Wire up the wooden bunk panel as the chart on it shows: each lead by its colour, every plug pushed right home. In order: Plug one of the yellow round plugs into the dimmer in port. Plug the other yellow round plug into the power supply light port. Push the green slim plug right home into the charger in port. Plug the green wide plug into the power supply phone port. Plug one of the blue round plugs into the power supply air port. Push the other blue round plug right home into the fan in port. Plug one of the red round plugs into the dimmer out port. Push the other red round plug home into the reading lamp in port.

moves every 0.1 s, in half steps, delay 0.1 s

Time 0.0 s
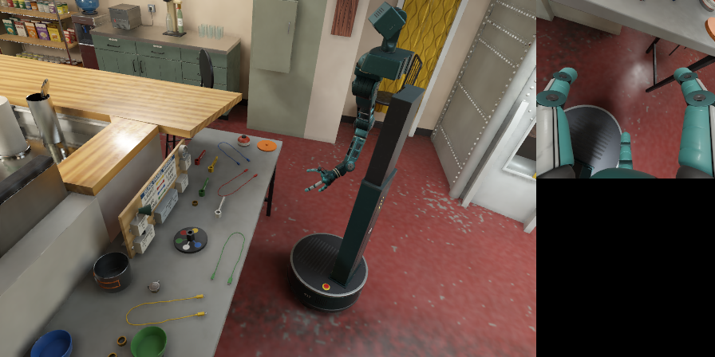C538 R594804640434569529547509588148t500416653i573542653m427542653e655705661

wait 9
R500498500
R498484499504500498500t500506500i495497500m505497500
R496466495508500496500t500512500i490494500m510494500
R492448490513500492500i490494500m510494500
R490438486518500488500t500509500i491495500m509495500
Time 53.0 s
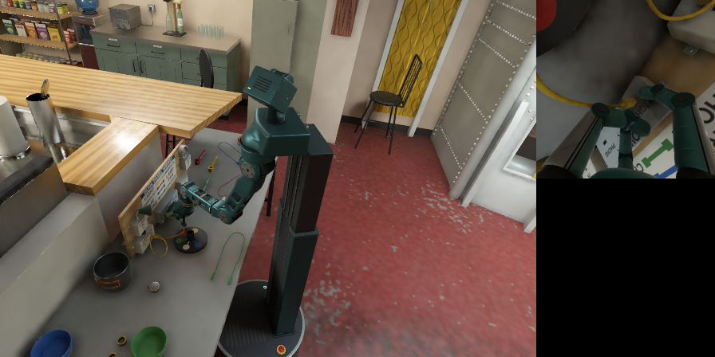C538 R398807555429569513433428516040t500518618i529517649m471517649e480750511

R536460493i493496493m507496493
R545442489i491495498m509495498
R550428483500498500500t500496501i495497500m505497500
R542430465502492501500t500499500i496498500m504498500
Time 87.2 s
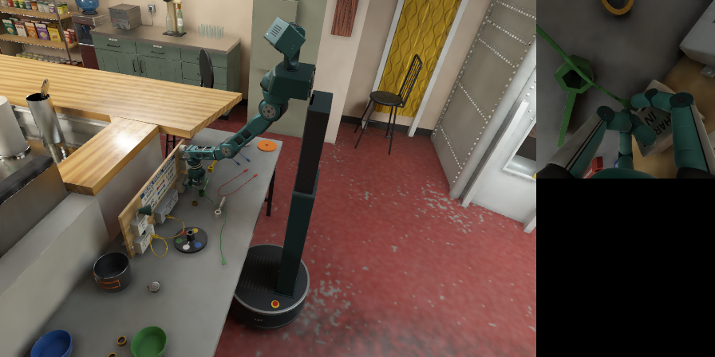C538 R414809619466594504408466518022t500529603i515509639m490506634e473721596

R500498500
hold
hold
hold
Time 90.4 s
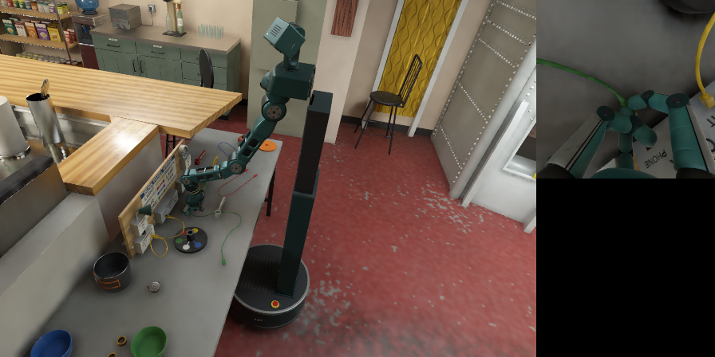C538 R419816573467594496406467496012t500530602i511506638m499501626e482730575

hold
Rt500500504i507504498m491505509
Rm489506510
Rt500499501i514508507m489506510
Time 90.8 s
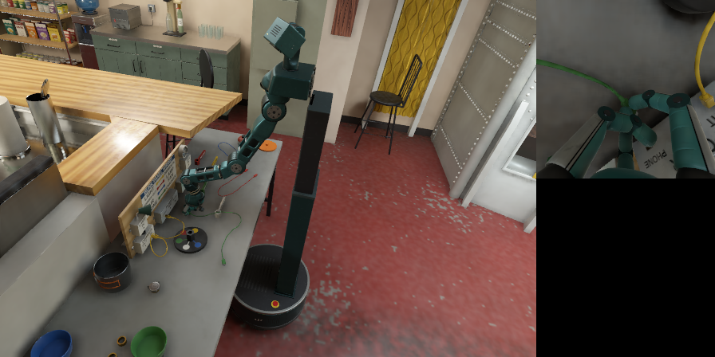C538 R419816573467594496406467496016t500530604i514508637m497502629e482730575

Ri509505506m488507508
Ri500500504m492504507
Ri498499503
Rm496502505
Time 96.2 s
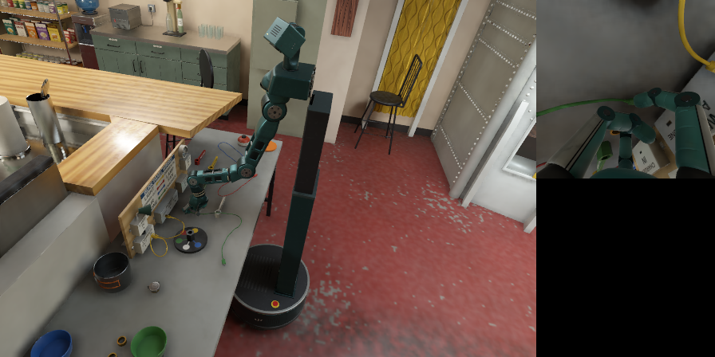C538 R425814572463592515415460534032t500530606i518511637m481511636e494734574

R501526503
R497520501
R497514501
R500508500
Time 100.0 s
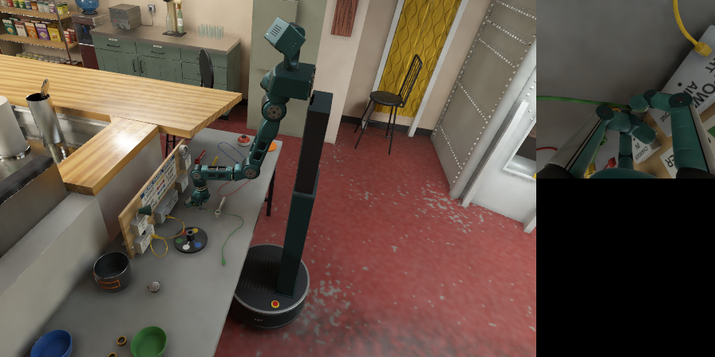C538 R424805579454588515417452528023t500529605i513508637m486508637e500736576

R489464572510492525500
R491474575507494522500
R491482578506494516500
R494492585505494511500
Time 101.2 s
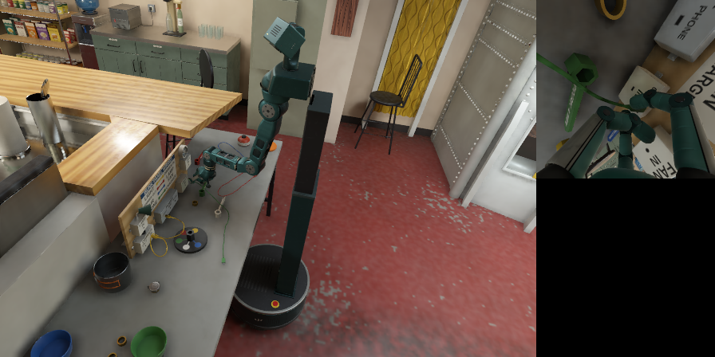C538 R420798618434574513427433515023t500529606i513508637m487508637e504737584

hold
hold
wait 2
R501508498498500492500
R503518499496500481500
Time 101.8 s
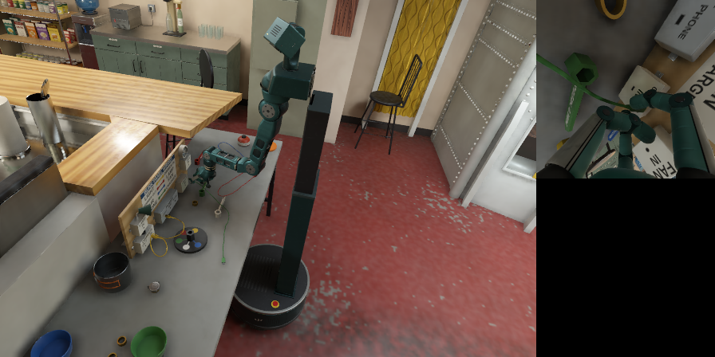C538 R420798618435575513427433515024t500529606i513508637m487508637e504737584

R503530499495500468500
R501540498493498460500
R496538499494498462500
R490530501496500473500
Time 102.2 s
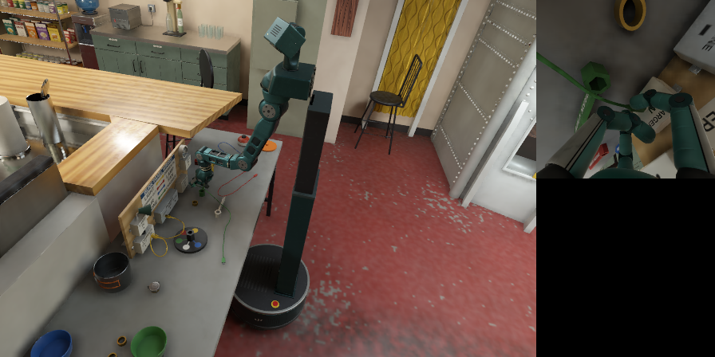C538 R421805617454588510414453517023t500529606i513508637m487508637e494734588

R484518502497500486500
R482506502499500494500
R486500503
R491500503
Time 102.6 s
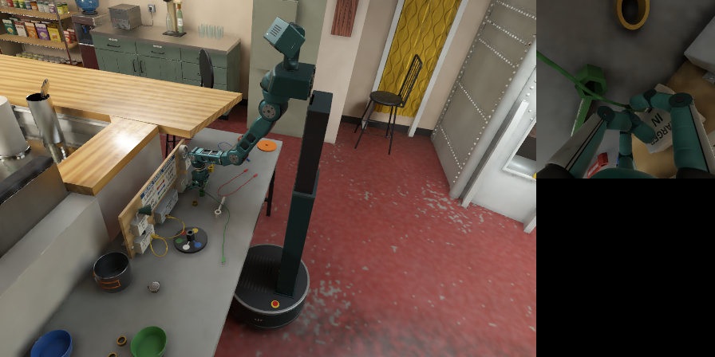C538 R419809618462592508410461518024t500529606i513508637m487508637e482728592

hold
hold
R500500500
hold
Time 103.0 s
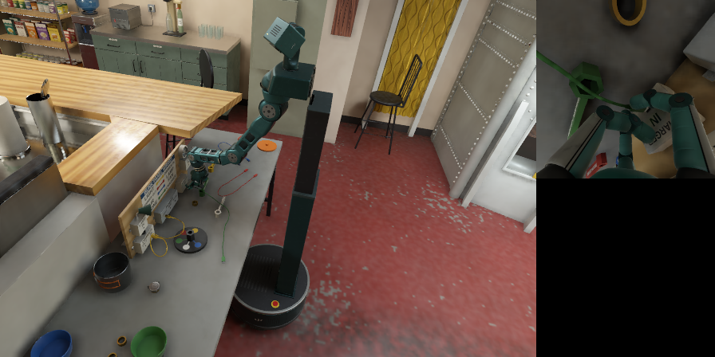C538 R417809618462592508409461518024t500529606i513508637m487508637e481727592

hold
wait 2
R498500499
R497500501
R494500501
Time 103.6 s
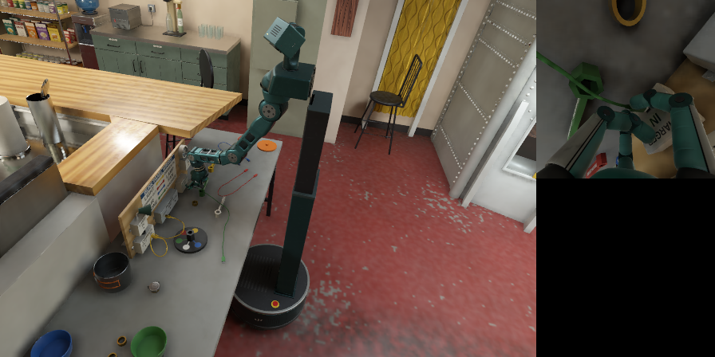C538 R417809618462592508410461518024t500529606i513508637m487508637e481727592

R494500501
R494500501
R494500501
hold
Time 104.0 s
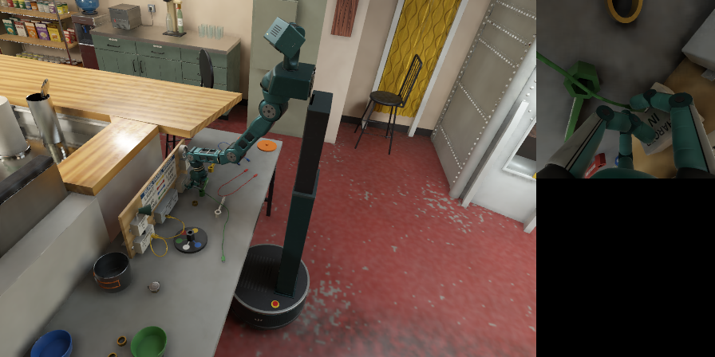C538 R416809618462592508410461518024t500529606i513508637m487508637e479726593

R497500501
hold
hold
hold
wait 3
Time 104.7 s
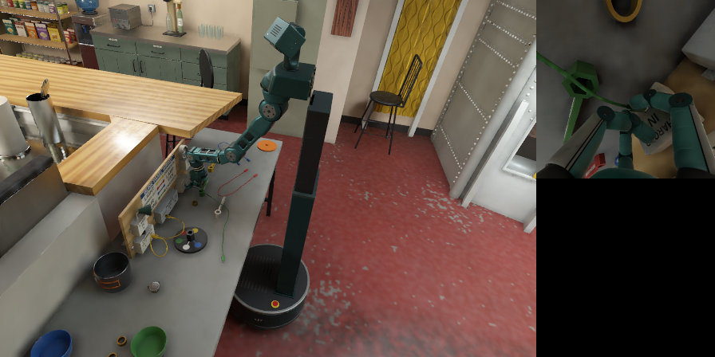C538 R416809618462592508409461518024t500529606i513508637m487508637e479726593

R500500500
R503498499
R504498498
hold
R504500498
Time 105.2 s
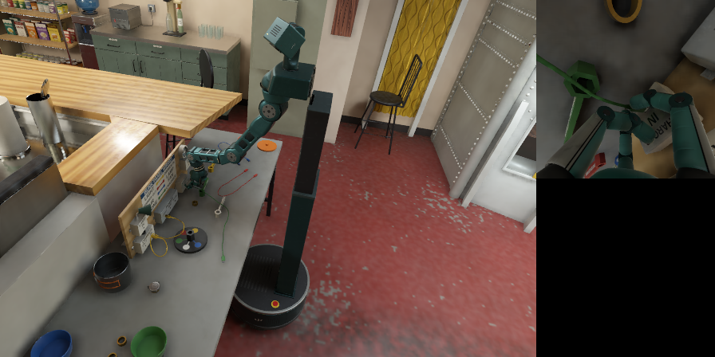C538 R416809618462592509410461518023t500529606i513508637m487508637e479726593

R503500499
hold
hold
hold
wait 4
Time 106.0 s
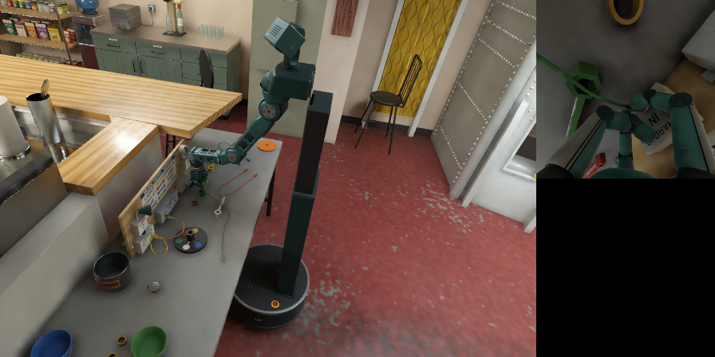C538 R417809618462592508410461518024t500529606i513508637m487508637e480727593

hold
R497498501
hold
R496500502
R496502502
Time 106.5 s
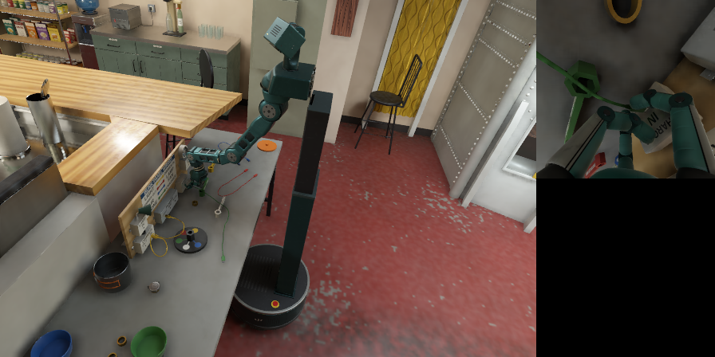C538 R416809618462592509410461518024t500529606i513508637m487508637e480727593

R494500501
hold
hold
hold
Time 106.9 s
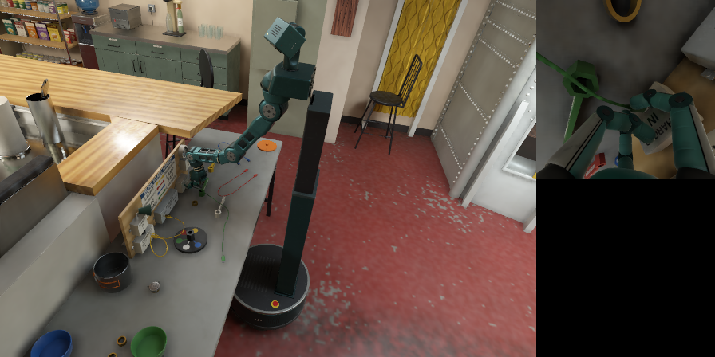C538 R416809618462592508409462518024t500529606i513508637m487508637e479726593

hold
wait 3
R498500499
hold
hold
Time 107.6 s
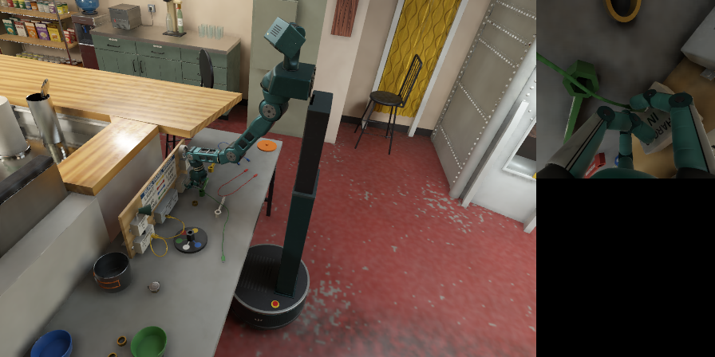C538 R416809618462592508409461518024t500529606i513508637m487508637e479726593

hold
R498498499
hold
hold
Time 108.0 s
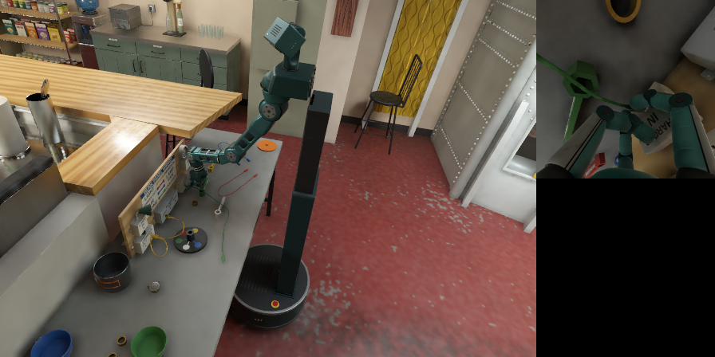C538 R416809618462592508410461518024t500529606i513508637m487508637e479726593

R497500501
hold
R496500502
hold
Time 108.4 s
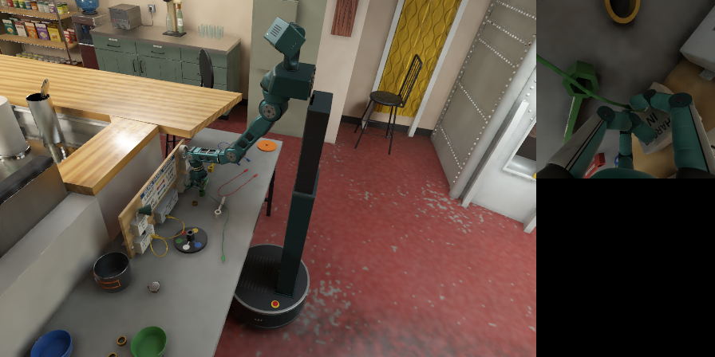C538 R416809618462592508409461518023t500529606i513508637m487508637e479726593

hold
hold
hold
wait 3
R497500501
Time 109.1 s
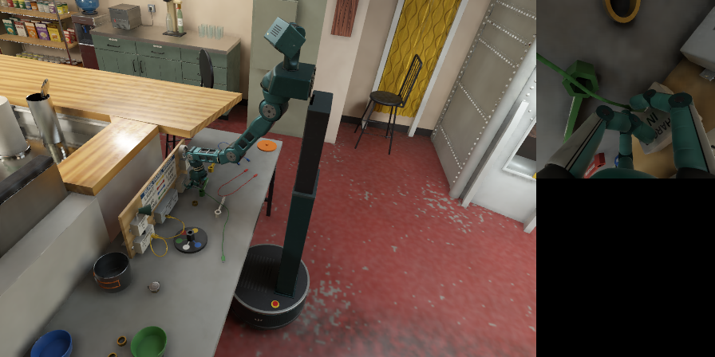C538 R416809618462592508409461518024t500529606i513508637m486508637e479726593

hold
R494500501
R493500503
R492498502
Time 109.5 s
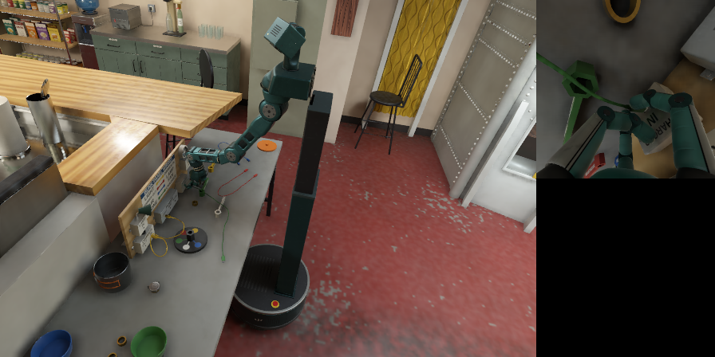C538 R416809618462592508409462518024t500529606i513508637m486508637e479726593

R489498502
hold
R492498502
hold
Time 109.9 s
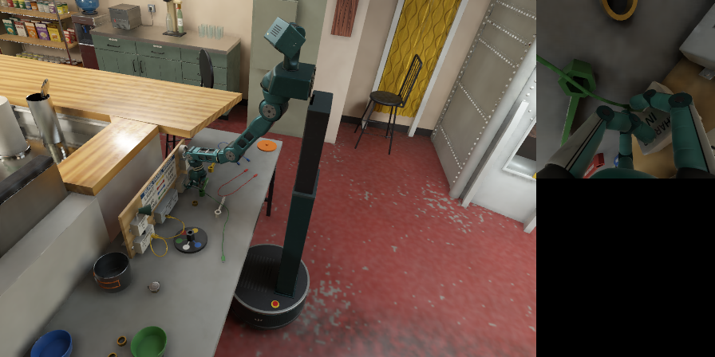C538 R415809618462592508409461518024t500529606i513508637m486508637e478725593

hold
hold
hold
hold
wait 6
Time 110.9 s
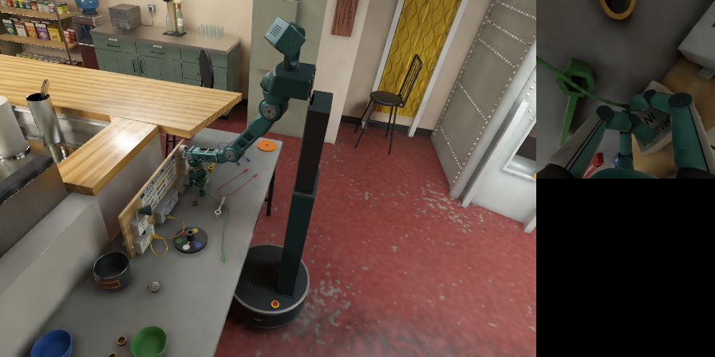C538 R415809618462592508409461518023t500529606i513508637m486508637e477725593

hold
hold
hold
hold
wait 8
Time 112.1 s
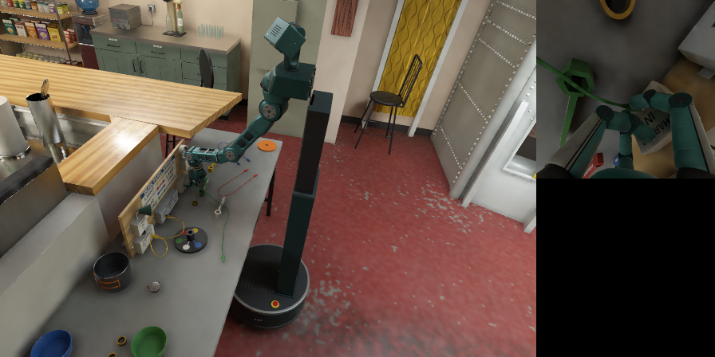C538 R415809618462592508409461518023t500529606i513508637m486508637e477725593

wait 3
R499500502
R500500500
R502500501
R503502499
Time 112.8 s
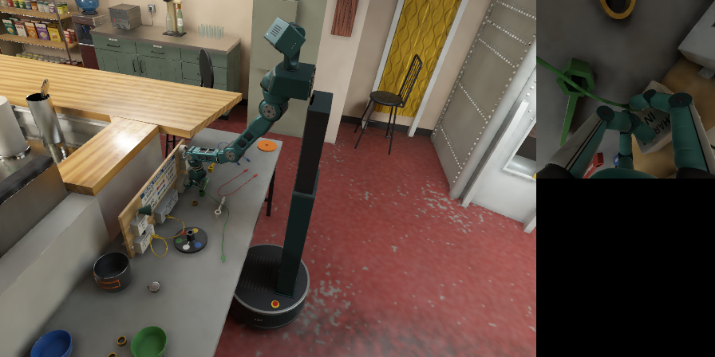C538 R415808618462592508410461518024t500529606i513508637m486508637e477725593

hold
hold
R502500501
hold
hold
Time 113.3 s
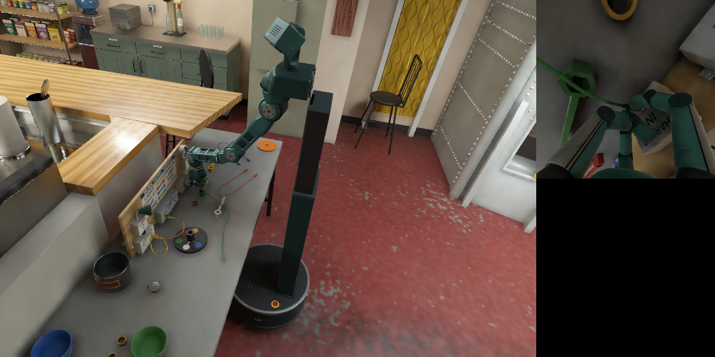C538 R415809618462592508410461518023t500529606i513508637m486508637e478725593

hold
hold
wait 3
R497498501
hold
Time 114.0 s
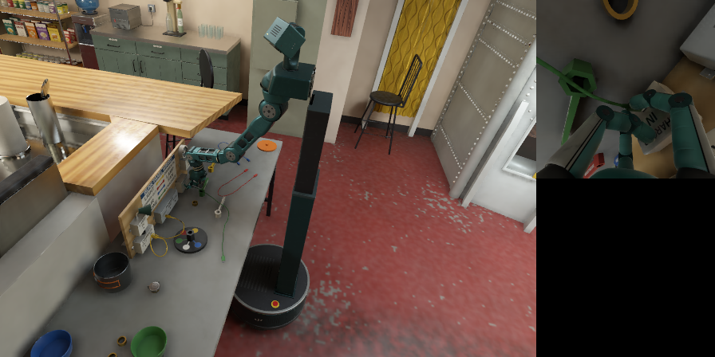C538 R415809619462592508410461518024t500529606i513508637m486508637e478725593

R497500501
R497500501
hold
hold
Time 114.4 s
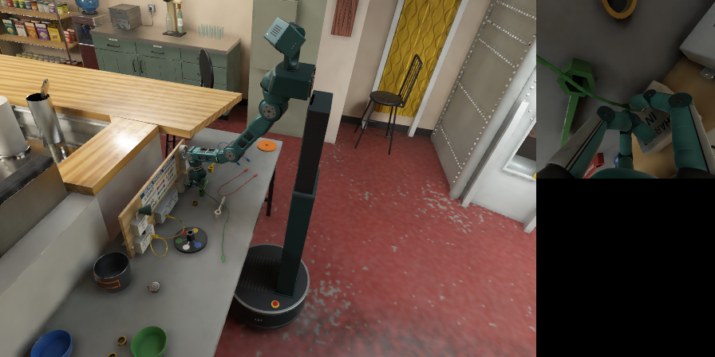C538 R415809619462592508409461518024t500529606i513508637m486508637e477725593

R496500502
hold
R497500501
hold
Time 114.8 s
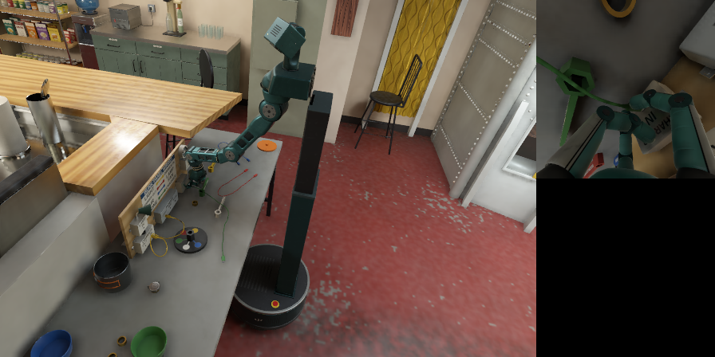C538 R415809619462592508409461518024t500529606i513508637m486508637e477725594

hold
hold
R497498501
hold
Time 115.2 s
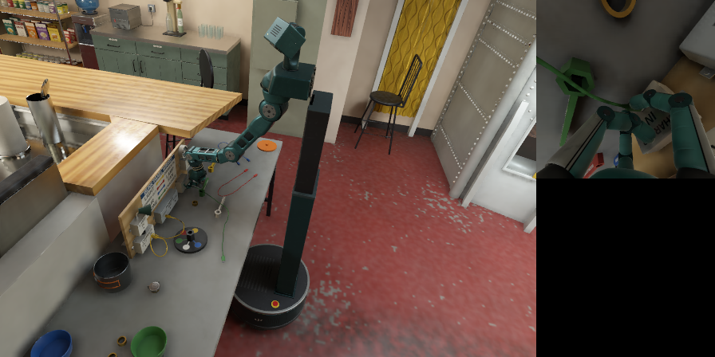C538 R415809619462592508410461518023t500529606i513508637m486508637e477725594

R497500501
R497502501
R497502501
hold
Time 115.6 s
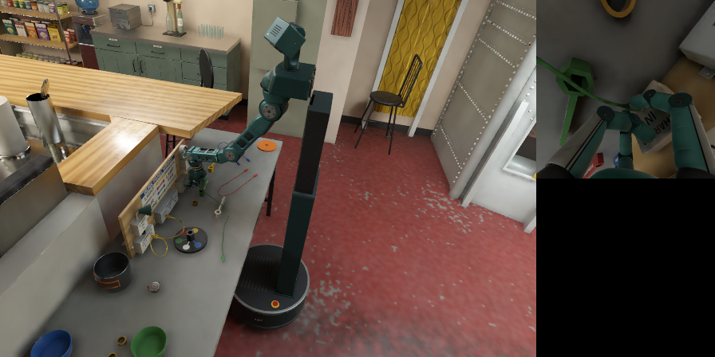C538 R415809619462592508409461518024t500529606i513508637m486508637e477725594

R496500499
hold
hold
hold
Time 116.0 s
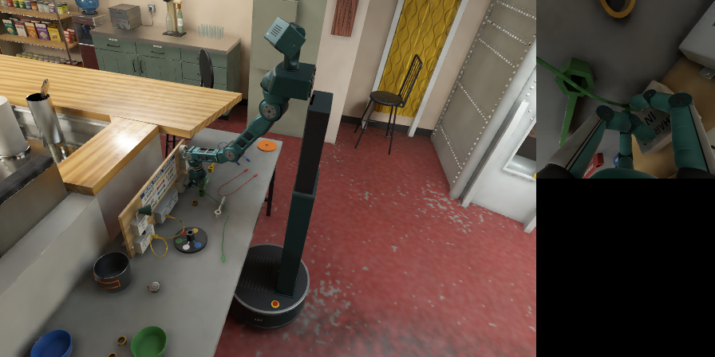C538 R414809619462592508410461518024t500529606i513508637m486508637e477725594

hold
hold
hold
hold
hold
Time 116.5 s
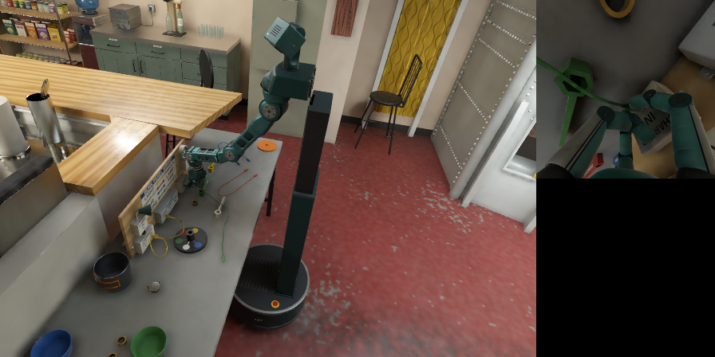C538 R414809619462592508410461518023t500529606i513508637m486508637e477725594

hold
hold
hold
hold
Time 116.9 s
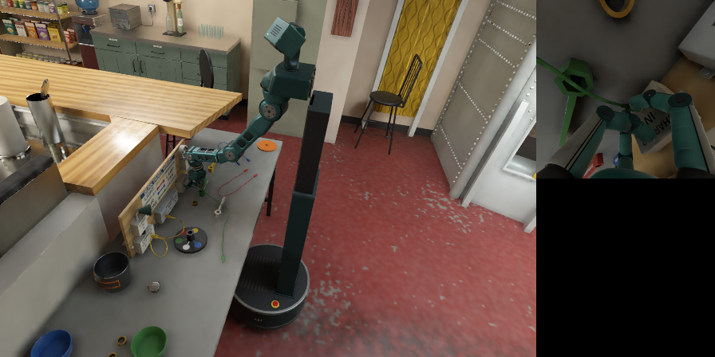C538 R414809619462592508410461518023t500529606i513507637m487508637e477725594

hold
hold
hold
hold
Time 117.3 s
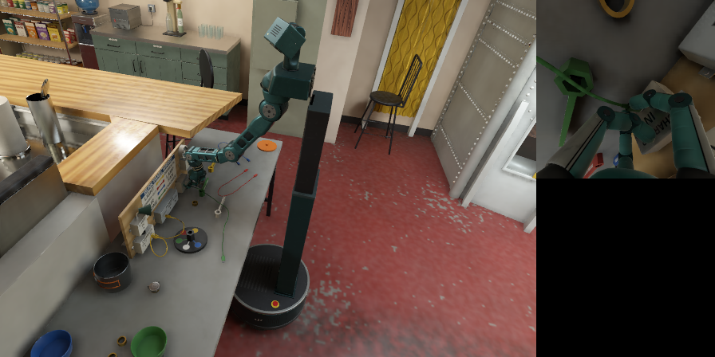C538 R414809619462592508410461518023t500529606i513507637m487508637e477725594

hold
hold
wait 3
R500500500
hold
